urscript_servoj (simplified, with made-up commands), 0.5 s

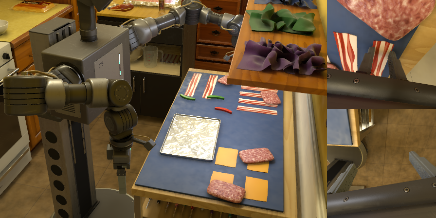R joints 141 57 -135 128 -74 20 -51, 398 -401 113, 0 0 -100, 42 -91 0, 110. L joints 112 63 -124 74 -64 9 110, 563 610 24, 25 4 -97, -14 99 0, 29. Torso joints 663. Base. Camera 871 -1229 916, -33 79 -51, 92 39 1
right: servoj([2.4680, 0.9881, -2.3603, 2.2313, -1.3000, 0.3544, -0.8973])
right: rq_move(0)
left: servoj([1.9504, 1.0989, -2.1650, 1.2859, -1.1245, 0.1503, 1.9204])
left: rq_move(187)
set_torso([0.663])
set_base([0.000, 0.000, 0.0000])

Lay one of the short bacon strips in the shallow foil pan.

right: servoj([2.4659, 0.9849, -2.3593, 2.2283, -1.2989, 0.3556, -0.8973])
left: servoj([1.9465, 1.0973, -2.1642, 1.2845, -1.1245, 0.1532, 1.9216])
left: rq_move(203)
set_base([0.000, 0.000, -0.0001])
